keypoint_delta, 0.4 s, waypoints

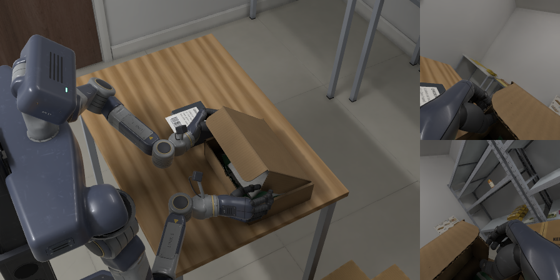R 153 1249 922, 73 21 65, 69 -23 -69, 28, tips 15 27 125, 21 70 125, 4 69 125, -12 65 122, -27 69 109. L 61 1243 1184, 97 20 13, 9 23 -97, 0, tips 17 -40 124, 22 -55 126, 4 -52 124, -12 -49 121, -27 -49 109. Base. Camera 1380, 0 75 66, 100 0 0

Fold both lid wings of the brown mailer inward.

R464487456492514500489514510t500499500i500498500m499499500r499502500l500501500 L501502500500504499500504499t496483493i498517492m501504498r500500500 B500500500
